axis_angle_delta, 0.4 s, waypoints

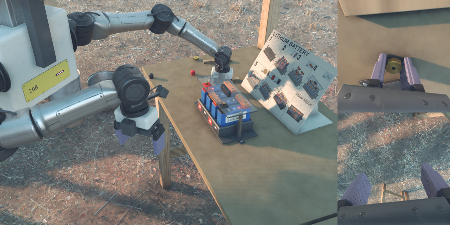R 597 -154 1218, 5 6 -100, 100 6 5, 94. L 442 688 866, 0 0 -100, 94 34 0, 29. Base. Camera 1061 -744 1843, -44 68 -58, 85 52 -3

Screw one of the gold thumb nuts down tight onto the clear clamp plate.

right position: 0.0 0.0 0.0
left position: -0.4 1.5 2.5; rotation: 0.74 0.61 0.30 0.6; gripper: 0.1
base: 0.0 0.0 0.0
